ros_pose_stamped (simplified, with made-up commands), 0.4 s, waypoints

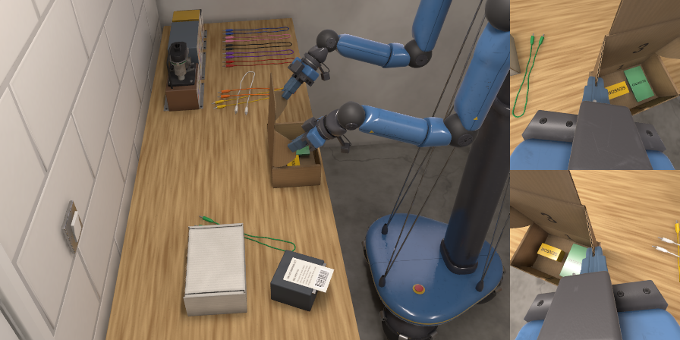R 584 -131 1050, 66 32 -67, 47 -88 4, 2. L 583 144 1050, 66 -32 -68, -46 -89 -3, 2. Base. Camera 707 1367 2056, 0 -75 -67, -100 5 -5
right_pose: {position: {x: 0.5841, y: -0.1314, z: 1.0497}, orientation: {x: -0.886, y: -0.230, z: -0.395, w: 0.080}}
right_gripper: {position: 0.0025}
left_pose: {position: {x: 0.5829, y: 0.1444, z: 1.0497}, orientation: {x: 0.887, y: -0.224, z: 0.395, w: 0.082}}
left_gripper: {position: 0.0022}
base: {forward: 0.0000, left: 0.0000, turn_left: 0.000}

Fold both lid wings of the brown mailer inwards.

right_pose: {position: {x: 0.5727, y: -0.1034, z: 1.0445}, orientation: {x: -0.906, y: -0.021, z: -0.423, w: 0.007}}
right_gripper: {position: 0.0047}
left_pose: {position: {x: 0.5724, y: 0.1171, z: 1.0447}, orientation: {x: 0.905, y: -0.021, z: 0.424, w: 0.005}}
left_gripper: {position: 0.0041}
